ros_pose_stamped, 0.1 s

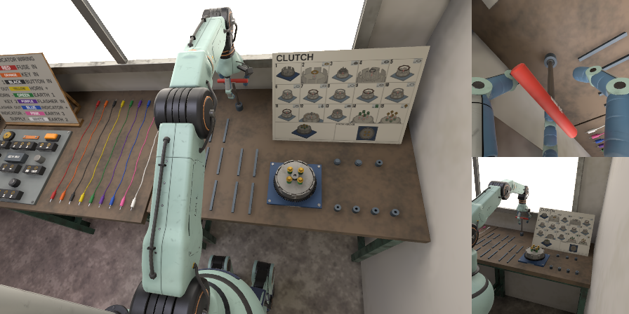R 659 15 127, 0 0 -100, -46 89 0, 66, tips 0 -41 147, 35 21 146, -35 20 146. Base. Camera 21 -212 810, 45 23 -87, 15 -97 -18
pose: {position: {x: 0.6590, y: 0.0148, z: 0.1269}, orientation: {x: 0.239, y: -0.971, z: -0.002, w: 0.001}}
gripper: {position: 0.0656}
thumb: {thumb_x: 0.0000, thumb_y: -0.0410, thumb_z: 0.1466}
index: {index_x: 0.0354, index_y: 0.0207, index_z: 0.1463}
middle: {middle_x: -0.0351, middle_y: 0.0200, middle_z: 0.1462}
base: {forward: 0.0000, left: 0.0000, turn_left: 0.000}

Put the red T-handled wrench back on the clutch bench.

pose: {position: {x: 0.6592, y: 0.0151, z: 0.1319}, orientation: {x: 0.239, y: -0.971, z: -0.002, w: 0.001}}
gripper: {position: 0.0660}
thumb: {thumb_x: 0.0000, thumb_y: -0.0412, thumb_z: 0.1462}
index: {index_x: 0.0359, index_y: 0.0209, index_z: 0.1460}
middle: {middle_x: -0.0352, middle_y: 0.0200, middle_z: 0.1463}
base: {forward: 0.0000, left: -0.0001, turn_left: 0.000}
